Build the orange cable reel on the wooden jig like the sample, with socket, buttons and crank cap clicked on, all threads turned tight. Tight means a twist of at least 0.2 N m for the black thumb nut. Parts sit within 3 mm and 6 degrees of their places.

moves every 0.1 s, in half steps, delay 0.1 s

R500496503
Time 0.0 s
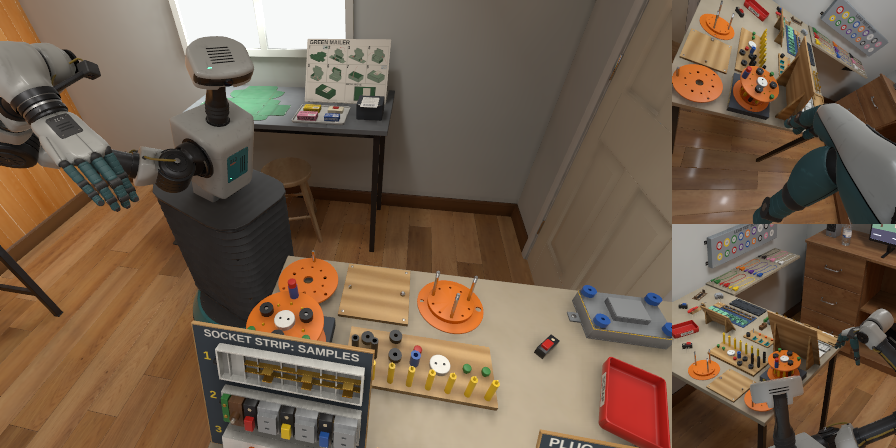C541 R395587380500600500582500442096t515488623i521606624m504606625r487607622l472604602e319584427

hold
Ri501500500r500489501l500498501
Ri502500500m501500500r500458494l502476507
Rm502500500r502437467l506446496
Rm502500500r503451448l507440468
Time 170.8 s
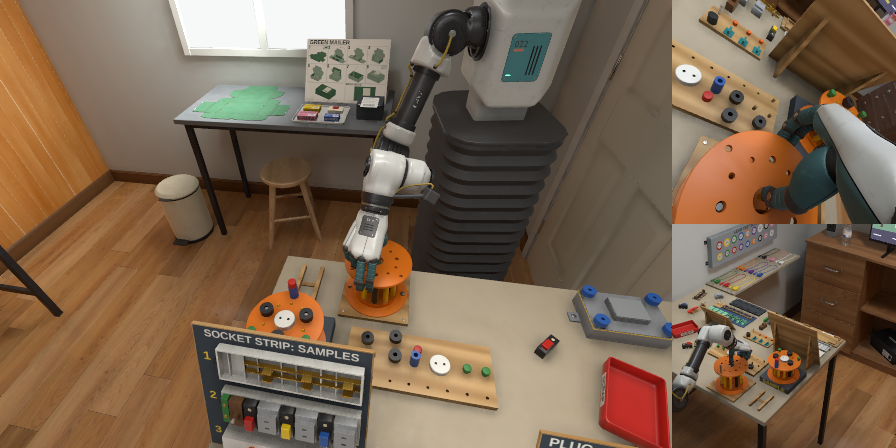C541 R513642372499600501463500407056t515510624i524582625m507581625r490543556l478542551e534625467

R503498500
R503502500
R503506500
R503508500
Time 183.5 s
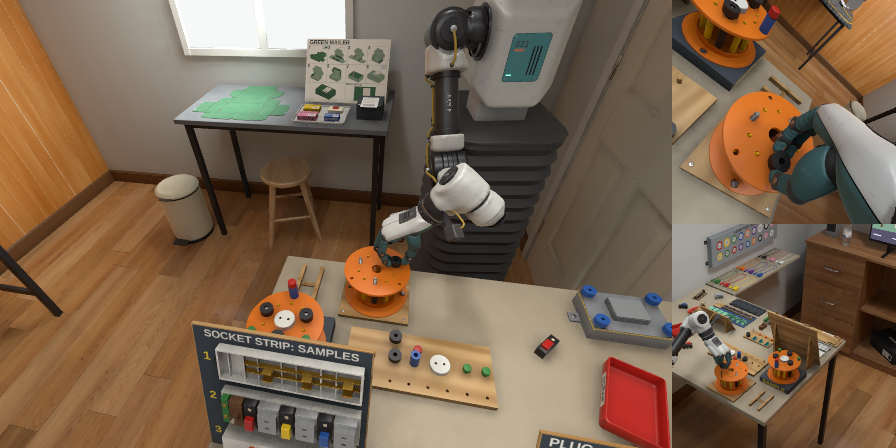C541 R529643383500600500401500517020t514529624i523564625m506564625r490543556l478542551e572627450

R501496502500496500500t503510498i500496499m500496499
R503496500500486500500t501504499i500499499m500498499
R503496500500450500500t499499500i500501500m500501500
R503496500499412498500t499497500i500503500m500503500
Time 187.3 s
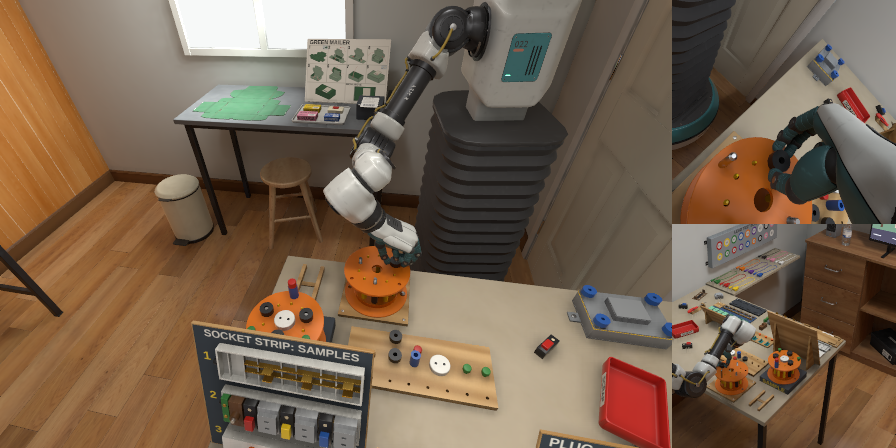C541 R528643383500600500599500485019t515530624i524564625m506565625r490540563l479539556e518613462

R500498503500608500500m499492497r500500497l500500498
R501498502500608500500t502514496r500500497l500500498
R503498500498606501500m500491496l500500498
R502498499498602501500r500501497l500501498
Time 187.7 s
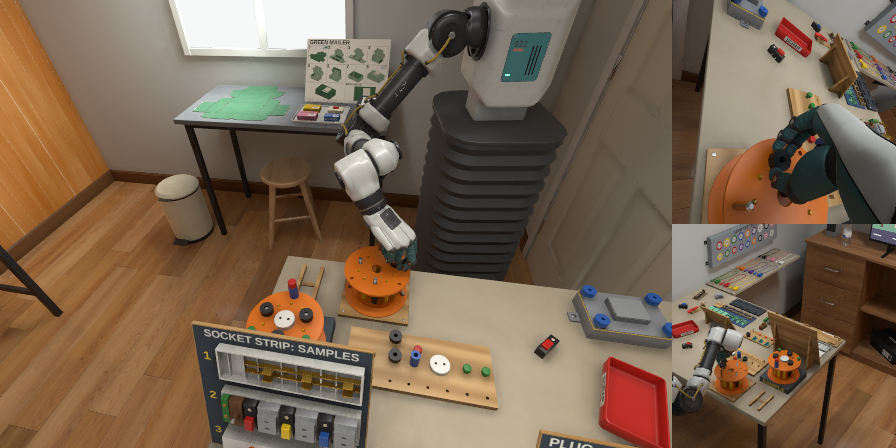C541 R529643384500600500560500420019t515531623i524564625m506566625r490540559l479540553e515615480

R502498499498600501500
R502498499501600502500
R502498499501598502500m499492497r499501499l500501499
R502498499501598502500
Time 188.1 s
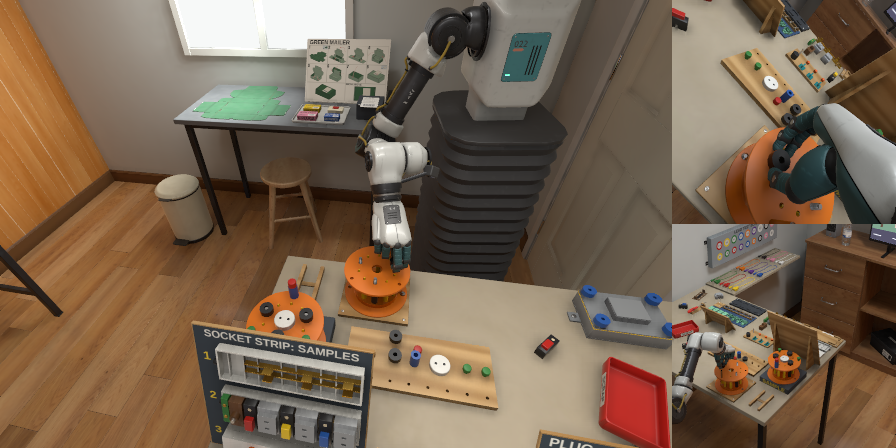C541 R529643383501600500491500400019t516531624i524564625m507565625r490541557l478541552e538630479

R500498500500602503500
R500498500502604503500t500515495m500493498r500502499
R499498498502608503500
R499498498502610503500
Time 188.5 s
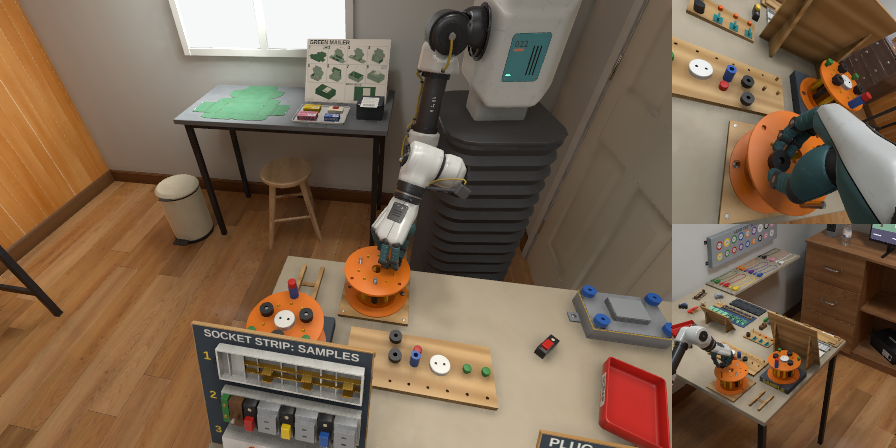C541 R529643383501600500425501434019t515530624i524564625m506565625r490543556l478542551e565633466

R500498500502612503500
R500498500501610502500
R498498501500584503500
R498496501501540502500
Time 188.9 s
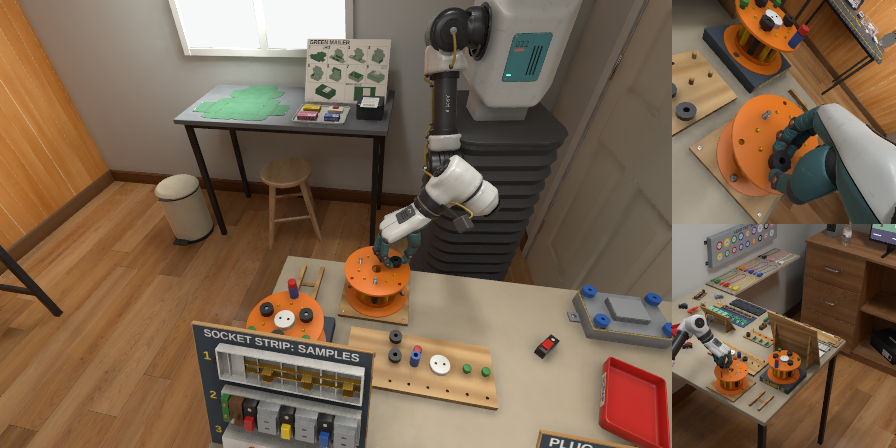C541 R529643383501600500400501507019t514530624i524563625m506564625r490543556l478542551e572627451

Rt503517495i499493498
hold
Rt503516495i499494498
R501496502498496501500t501508498i499497499m500497499
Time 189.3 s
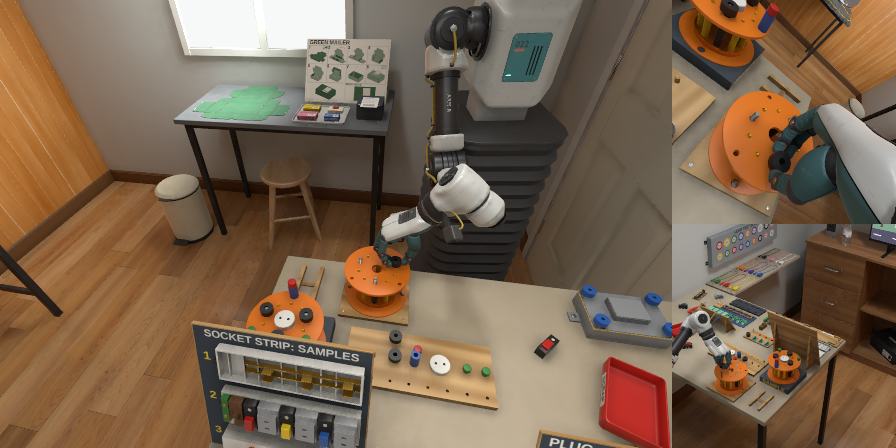C541 R529643383500600501402500517019t515530624i524563625m506564625r490543556l478542551e571627450

R500496500498492501500t499500500i499500500m500501500
R501496502500464500500t499498500i500502500m500502500
R501496502500424500500t500496500i500504500m500504500
R502496503499398498500t500497500m500504500
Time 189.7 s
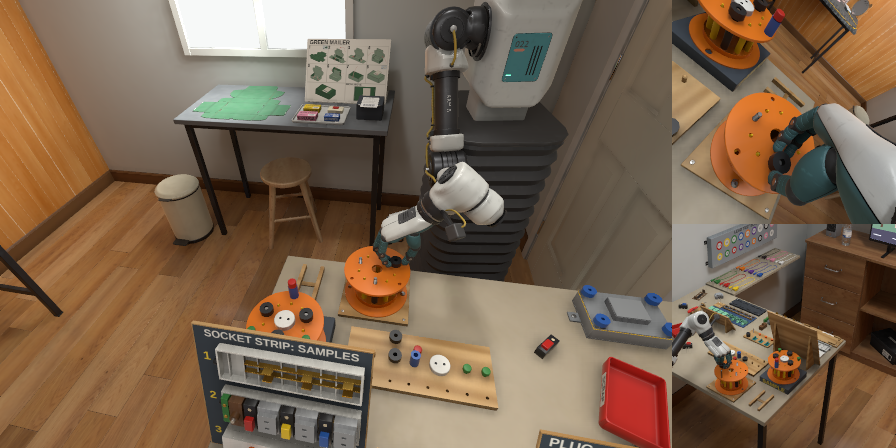C541 R529643383500600501400500498023t514527624i524564625m506566625r490543556l478542551e572629455

R501496504499390498500
R501496504498388501500i500502500r500498502l500499502
R501496502498392501500t500499500i500502500m500501500r500499504l500499503
R503496500497396500500i500502500r500497504l501497504
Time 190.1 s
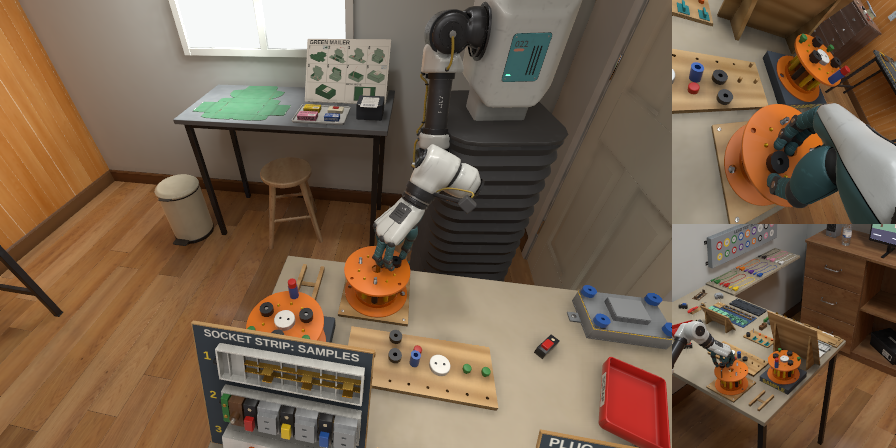C541 R528643383499600501431500427029t514525624i524568625m506570625r490542557l478541552e558633471

R503496500499398498500t501499500r500499505l501499505
R502496503499400498500r500500504
R501496502499404498500i500501500r500500504l500500503
R503496500500402497500r500499503
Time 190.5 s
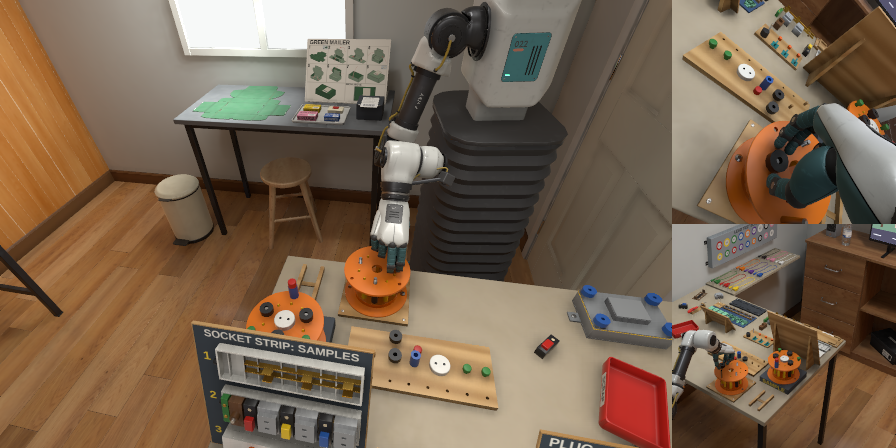C541 R528643384499600500498500400031t515524624i524570625m506570625r490541563l479540557e528625481

R503496500500400497500r500500502l500500502
R502496499500396497500
R502496499500394497500r500500501
R502494499500394497500
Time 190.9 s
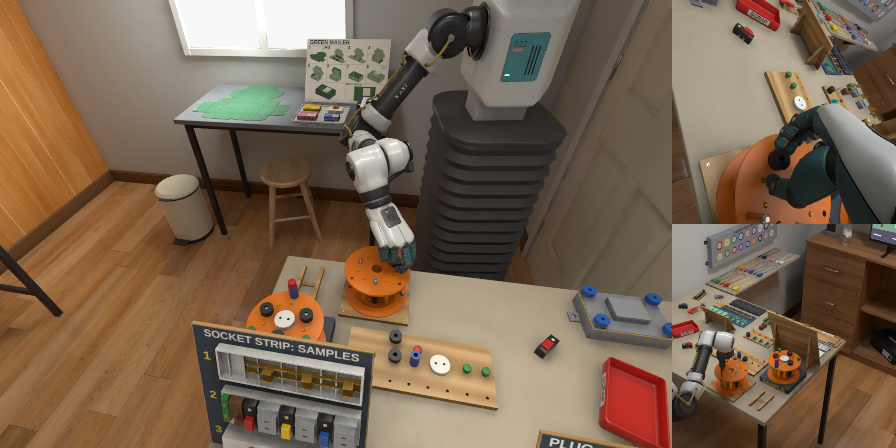C541 R528644384499600500567501426032t515524624i524570625m506570625r490541565l478539559e514614475

R502494499500394497500
R502496499500392497500
R503496500500420497500
R503494500
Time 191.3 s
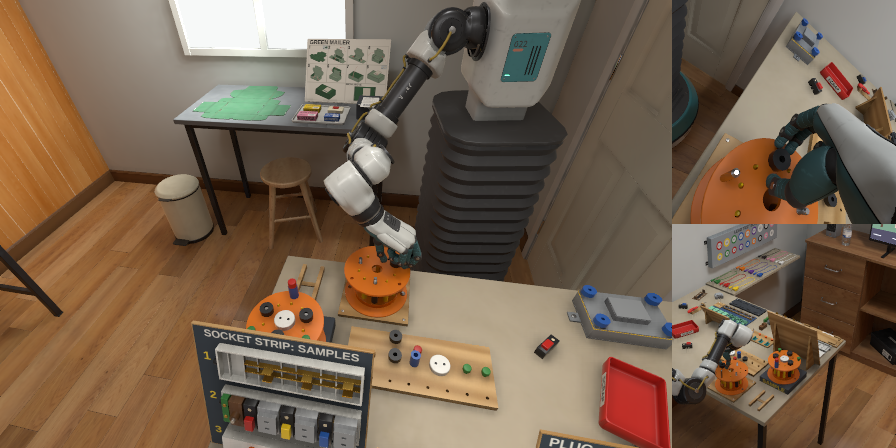C541 R528644383500600499600500493032t515524624i524570625m506570625r490540566l478539560e521613455

R501494502501492502500
hold
R502496503
Rt500501500i500499500m500498500
